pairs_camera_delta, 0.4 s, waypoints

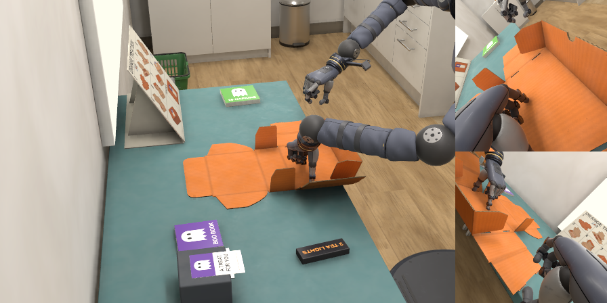R 287 -153 2031, -26 93 27, -74 -1 -67, 26, tips 16 19 106, 16 75 108, 6 44 74, -10 41 66, -22 39 60. L 227 56 1767, 3 86 51, 13 50 -86, 70, tips 15 11 122, 15 -103 124, 6 -44 74, -10 -41 66, -22 -39 60. Base. Camera 952, -4 -87 -50

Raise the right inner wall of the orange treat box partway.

R: position x=+3 y=+2 z=+4 rotation rx=+0.0 ry=+0.4 rz=+0.0 grip=+1 thumb thumb_x=+0 thumb_y=+0 thumb_z=+0 index index_x=+0 index_y=+0 index_z=+0 middle middle_x=+0 middle_y=+0 middle_z=+0 ring ring_x=+0 ring_y=+0 ring_z=+0 little little_x=+0 little_y=-1 little_z=+0 | L: position x=+2 y=+13 z=+3 rotation rx=-1.3 ry=-0.3 rz=-1.1 grip=-15 thumb thumb_x=+1 thumb_y=-3 thumb_z=+1 index index_x=+1 index_y=+11 index_z=+3 middle middle_x=+1 middle_y=+0 middle_z=+0 ring ring_x=+0 ring_y=+1 ring_z=+0 little little_x=+0 little_y=+0 little_z=+0 | base forward=+0 left=+0 turn_left=+0.0
